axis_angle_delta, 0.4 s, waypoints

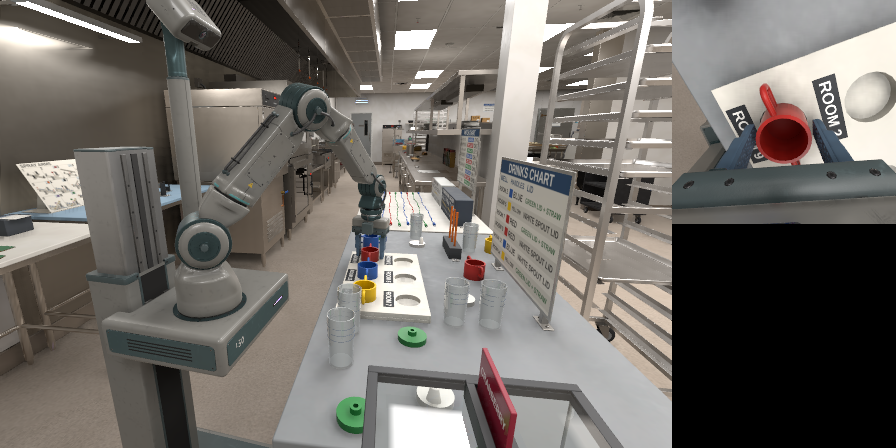R 376 407 40, 0 0 -100, 99 -14 0, 67. Base. Camera 537 -639 422, -25 93 -26, 97 25 0

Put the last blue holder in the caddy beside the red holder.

position: 0.0 0.1 0.6; gripper: 8.2
